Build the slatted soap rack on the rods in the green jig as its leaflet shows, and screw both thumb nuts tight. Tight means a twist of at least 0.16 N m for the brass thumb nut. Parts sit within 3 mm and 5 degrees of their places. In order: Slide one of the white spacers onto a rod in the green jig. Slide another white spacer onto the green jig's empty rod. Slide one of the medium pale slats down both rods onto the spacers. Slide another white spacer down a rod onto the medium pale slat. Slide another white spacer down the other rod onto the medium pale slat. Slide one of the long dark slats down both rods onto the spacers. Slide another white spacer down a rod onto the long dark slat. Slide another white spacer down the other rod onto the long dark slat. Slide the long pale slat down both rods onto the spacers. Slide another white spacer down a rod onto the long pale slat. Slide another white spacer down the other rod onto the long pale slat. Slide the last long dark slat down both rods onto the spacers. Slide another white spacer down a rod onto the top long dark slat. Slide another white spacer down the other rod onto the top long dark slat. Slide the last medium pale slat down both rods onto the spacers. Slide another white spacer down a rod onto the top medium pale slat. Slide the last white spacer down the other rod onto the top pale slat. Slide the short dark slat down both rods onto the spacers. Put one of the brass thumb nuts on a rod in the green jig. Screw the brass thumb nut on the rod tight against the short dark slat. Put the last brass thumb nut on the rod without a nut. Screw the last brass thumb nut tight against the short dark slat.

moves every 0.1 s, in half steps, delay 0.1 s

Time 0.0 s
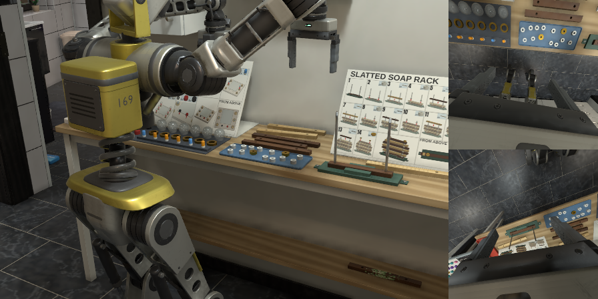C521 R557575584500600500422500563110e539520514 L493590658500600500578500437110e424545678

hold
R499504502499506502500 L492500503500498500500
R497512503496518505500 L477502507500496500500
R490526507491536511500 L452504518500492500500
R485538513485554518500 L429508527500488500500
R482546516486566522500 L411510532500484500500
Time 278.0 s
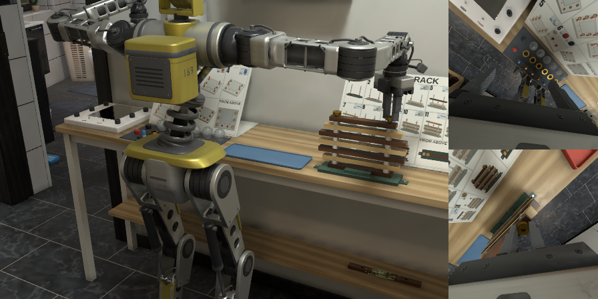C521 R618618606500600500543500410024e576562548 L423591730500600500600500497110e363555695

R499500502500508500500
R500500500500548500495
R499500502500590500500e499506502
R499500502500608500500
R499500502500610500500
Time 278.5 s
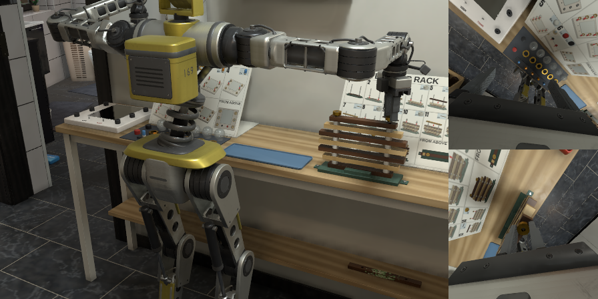C521 R618618606500600500510500400024e576563548 L423591730500600500600500497110e363555695

R499500502500612500500
R499500502500612500500
R499500502500612500500e498502499
R499500502500612500500
R501500503500610500500
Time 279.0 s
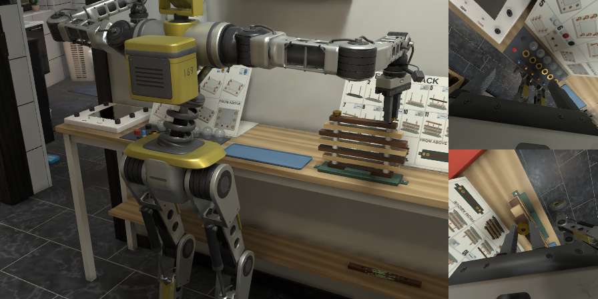C521 R618618606500600500412500452024e576562548 L423591730500600500600500497110e363555695

R500500504500610500500e501502503
R501500503501612498500
R501500503501612498500
R501500503500612500500e502504505
R503500503500612500500
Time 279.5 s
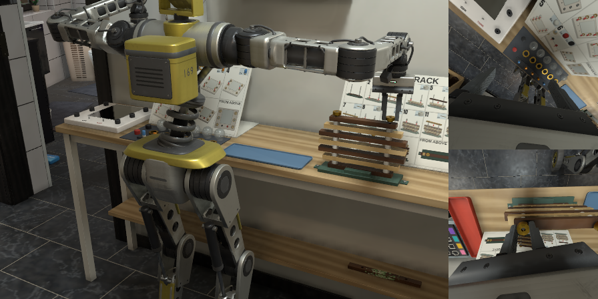C521 R618618606500600500410500543024e576562547 L423591730500600500600500497110e363555695

R503500503501612498500
R503500503501612498500
R503500503501610498500
R504500502499610497500e501502503
R504500502498612499500
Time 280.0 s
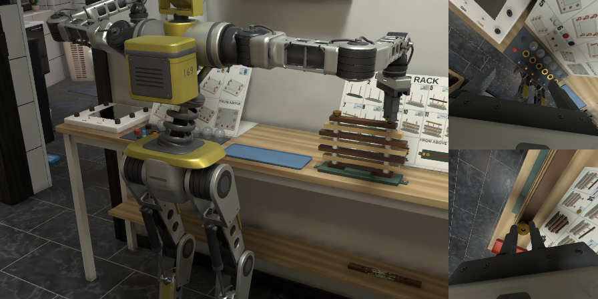C521 R618619606500600500503500600024e576563548 L423591730500600500600500497110e363555695

R504500502501612498500
R502500501501612498500e499504502
R502500501501612498500
R502500501501612498500
R502500501500612500500
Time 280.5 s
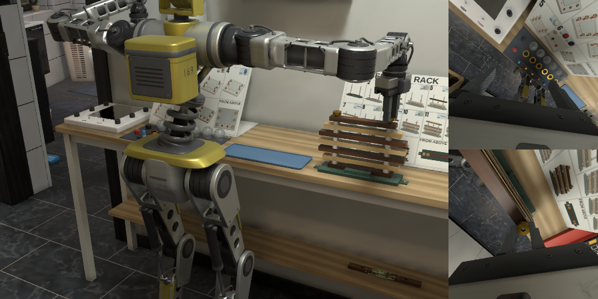C521 R618619606500600500584500555024e576563548 L423591730500600500600500497110e363555695

R502500501500610500500e498504499
R502500501498604499500
R500500500498566499500
R500500500501522498515
R500500500500502500508
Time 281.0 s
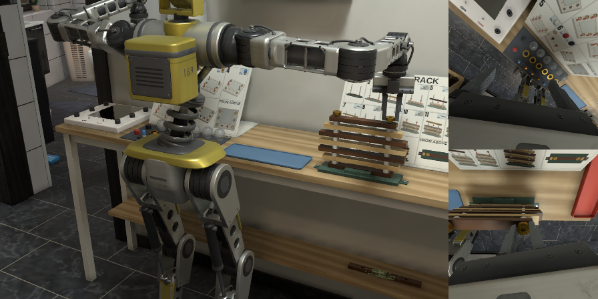C521 R618619606500600500595500468024e576563548 L423591730500600500600500497110e363555695

hold
hold
R500500500500492500500
R500500500500454500500
R500500500500412500500
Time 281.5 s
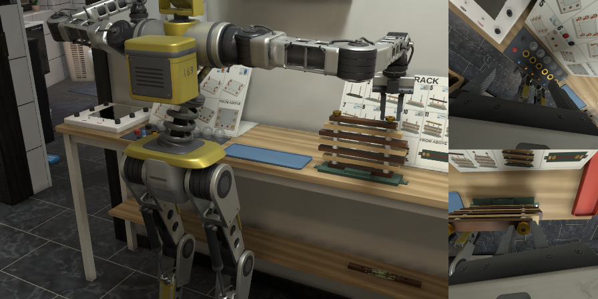C521 R618619606500600500596500473032e576563548 L423591730500600500600500497110e363555695

R500500500500392500500e498504499
R500500500500388500500
R500500500500390500500
R500500500500390500500
R500500500500388500500
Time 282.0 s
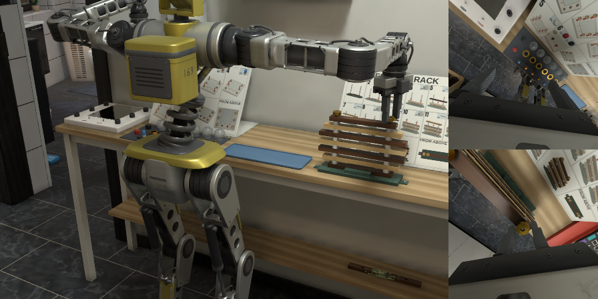C521 R618619606500600500574500568032e576563548 L423591730500600500600500497110e363555695

R500500500500388500500e499504502
R500500500499390502500
R500500500499390502500
R500500500500388500500
R500500500500388500500e498502499
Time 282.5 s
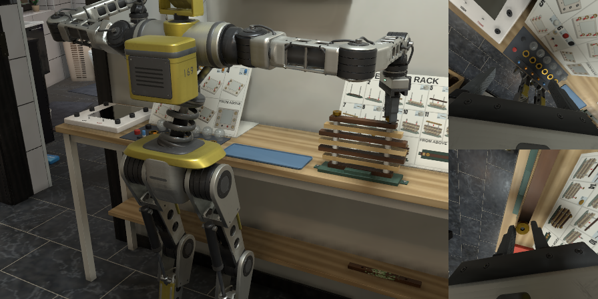C521 R618619606500600500477500597032e576562548 L423591730500600500600500497110e363555695

R500500500500390500500
R500500500500390500500
R500500500500388500500
R500500500500388500500e499504502
R500500500500390500500
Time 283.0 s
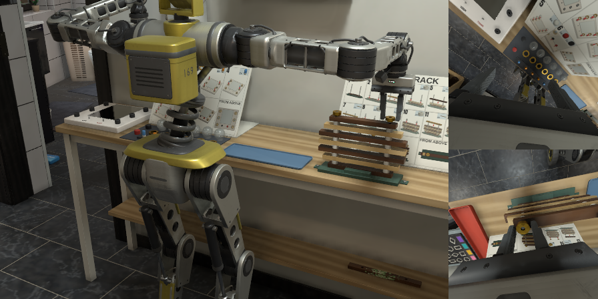C521 R618619606500600500404500528032e576563548 L423591730500600500600500497110e363555695

R500500500500390500500
R500500500500388500500
R500500500500388500500e499504502
R500500500498388499500
R500500500500390500500
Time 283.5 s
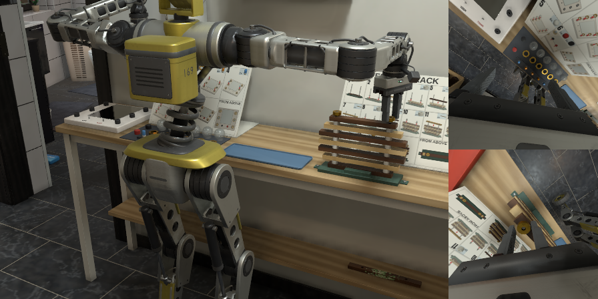C521 R618619606500600500422500438032e576563548 L423591730500600500600500497110e363555695

R500500500500390500500
R500500500500388500500
R500500500500388500500e498502499
R500500500500398500500
R501500498500436500500
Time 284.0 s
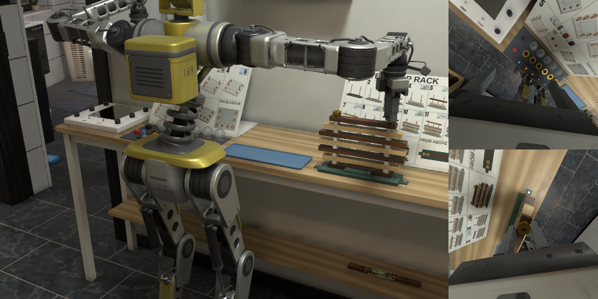C521 R618619606500600500516500401032e576562548 L423591730500600500600500497110e363555695

hold
R500500500
R500500500500500500500
hold
hold
R500500500500500500488
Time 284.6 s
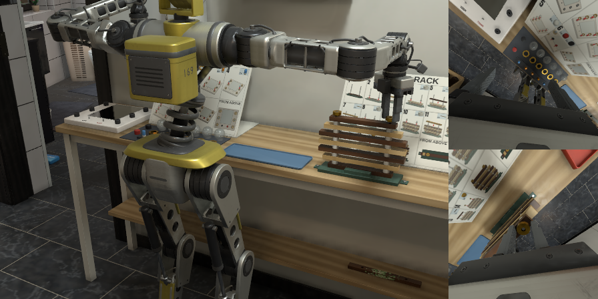C521 R618619606500600500543500410032e576562548 L423591730500600500600500497110e363555695

hold
hold
hold
R499500502500508500500
R499500502500548500495
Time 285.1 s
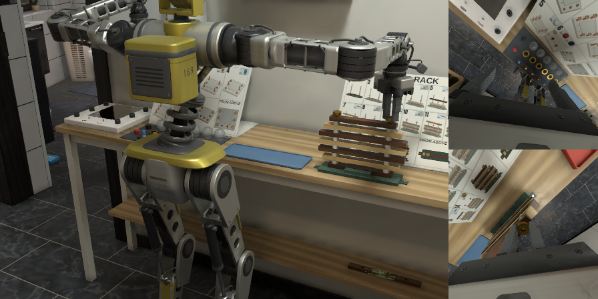C521 R618619606500600500542500409024e576562548 L423591730500600500600500497110e363555695

R499500502500588500500e499506502
R499500502500606500500
R499500502500612500500
R499500502500612500500
R499500502500610500500
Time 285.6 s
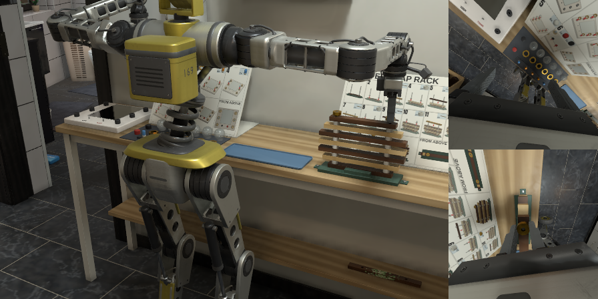C521 R618619606500600500458500409024e576563548 L423591730500600500600500497110e363555695

R499500502500610500500e498502499
R501500503500612500500
R501500503500612500500
R501500503501612498500e498502499
R501500503500610500500
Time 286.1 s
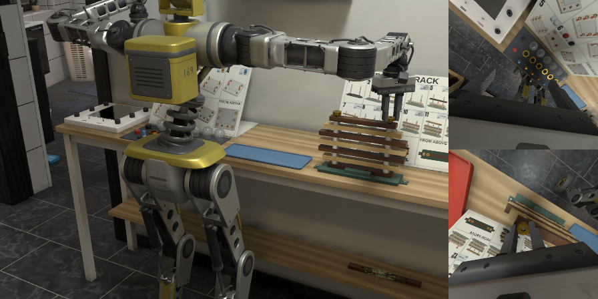C521 R618619606500600500400500492024e576562548 L423591730500600500600500497110e363555695

R501500503500610500500
R501500503501612498500e498502499
R501500503501612498500
R501500503500612500500
R501500503500610500500e501502503
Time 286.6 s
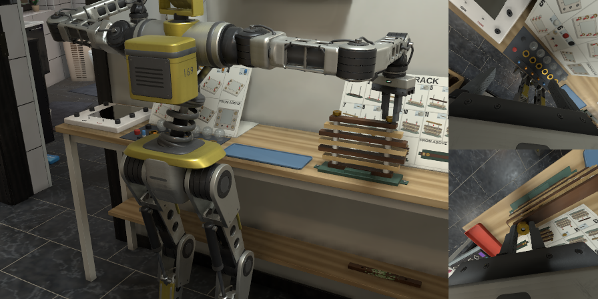C521 R618619606500600500444500583024e576563548 L423591730500600500600500497110e363555695

R503500503499610497500
R504500502499612497500
R502500501501612498500e499506502
R502500501501612498500
R502500501500610500500
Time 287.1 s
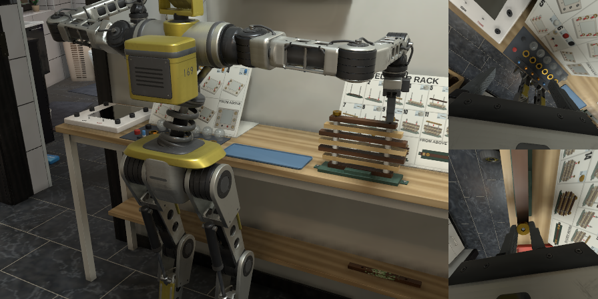C521 R618619606500600500554500584024e576563548 L423591730500600500600500497110e363555695

R502500501500610500500
R502500501501612498500
R502500501498612499500e498504499
R502500501498612499500
R502500501501604498500
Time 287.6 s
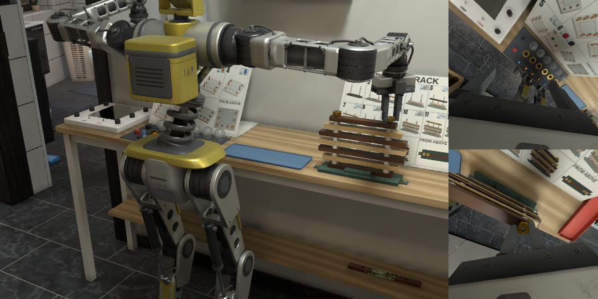C521 R618619606500600500600500505024e576563548 L423591730500600500600500497110e363555695

R502500501501564498500
R500500500500522500515
R500500500500504500508
hold
R500500500
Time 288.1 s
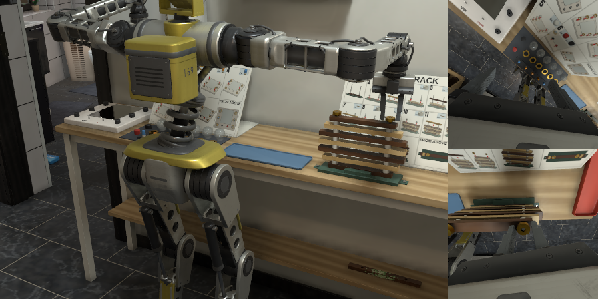C521 R618619606500600500594500466032e576563548 L423591730500600500600500497110e363555695

R500500500500492500500
R500500500500452500500
R500500500500410500500
R500500500500390500500e499506502
R500500500500388500500
